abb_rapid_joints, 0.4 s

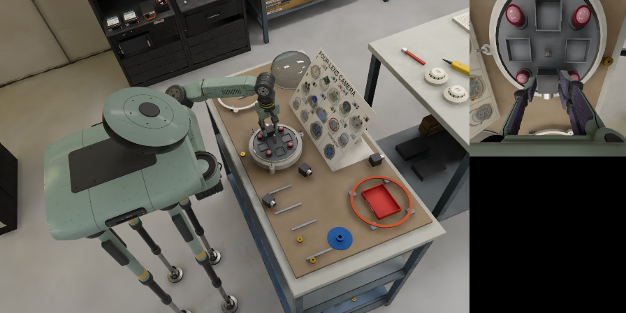R joints -93 109 67 119 62 100 57, 555 173 93, 0 0 -100, -100 -1 0, 40. Torso joints 596. Base. Camera 236 -816 1312, 9 60 -80, 93 -33 -14
MoveAbsJ [-92.8,108.6,66.9,119.2,62.0,99.6,56.5], vmax, fine, tool0;
g_MoveTo 40.3;
Set_torso [595.9];
Set_base [0.0,0.0,0.0];

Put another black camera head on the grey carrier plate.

MoveAbsJ [-92.6,110.3,64.6,118.0,59.5,101.0,55.6], vmax, fine, tool0;
Set_base [0.0,0.1,0.0];
